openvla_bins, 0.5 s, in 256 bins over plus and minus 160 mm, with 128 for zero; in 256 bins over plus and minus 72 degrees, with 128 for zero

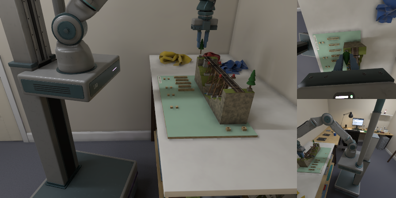R 258 -262 1005, 0 88 47, 100 -2 3, 20. Base. Camera 440, 0 -88 -47

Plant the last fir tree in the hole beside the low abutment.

127 132 130 127 128 127 34 128 128 128
